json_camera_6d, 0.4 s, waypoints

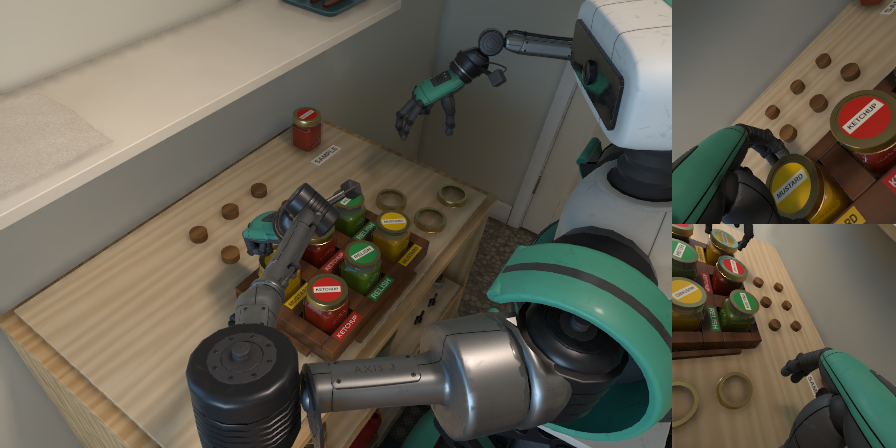R 199 -204 1131, -5 73 68, -99 7 -14, 90, tips 14 -6 124, 24 99 125, 7 100 125, -10 40 66, -21 39 60. L -104 63 926, -5 73 68, 69 51 -51, 66, tips 15 -7 125, 24 -88 125, 6 -88 125, -10 -40 60, -21 -40 54. Base. Camera 812, 4 -72 -69
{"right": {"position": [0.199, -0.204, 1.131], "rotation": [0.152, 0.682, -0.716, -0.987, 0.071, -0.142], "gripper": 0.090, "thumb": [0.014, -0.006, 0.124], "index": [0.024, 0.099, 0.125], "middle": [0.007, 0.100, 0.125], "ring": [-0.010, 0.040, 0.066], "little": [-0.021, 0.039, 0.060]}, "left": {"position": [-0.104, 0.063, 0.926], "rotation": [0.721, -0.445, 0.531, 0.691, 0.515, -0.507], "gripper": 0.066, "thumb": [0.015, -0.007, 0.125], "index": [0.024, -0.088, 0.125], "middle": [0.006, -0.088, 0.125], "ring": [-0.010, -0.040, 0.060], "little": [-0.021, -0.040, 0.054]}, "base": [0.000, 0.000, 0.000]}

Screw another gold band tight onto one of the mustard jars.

{"right": {"position": [0.199, -0.204, 1.131], "rotation": [0.152, 0.682, -0.716, -0.987, 0.071, -0.142], "gripper": 0.091, "thumb": [0.014, -0.006, 0.124], "index": [0.024, 0.100, 0.125], "middle": [0.007, 0.100, 0.125], "ring": [-0.010, 0.040, 0.065], "little": [-0.021, 0.039, 0.060]}, "left": {"position": [-0.106, 0.062, 0.927], "rotation": [0.996, -0.019, 0.083, 0.073, 0.691, -0.719], "gripper": 0.051, "thumb": [0.017, -0.034, 0.122], "index": [0.023, -0.073, 0.125], "middle": [0.006, -0.076, 0.124], "ring": [-0.010, -0.041, 0.057], "little": [-0.021, -0.041, 0.051]}, "base": [0.000, 0.000, 0.000]}
